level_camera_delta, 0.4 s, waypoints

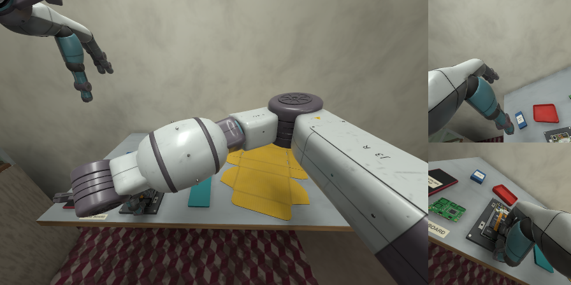R -233 431 312, 0 100 4, 2 -4 100, 8, tips 24 37 133, 26 76 135, 8 54 93. L -322 58 423, -7 94 34, 13 35 -93, 119, tips 22 14 152, 30 -130 154, 6 -130 154. Base. Camera 1249, 0 52 85, 100 0 0

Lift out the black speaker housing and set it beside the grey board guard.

R500503500500500500492t501510496i502489495m500499496 L500500501 B500500500
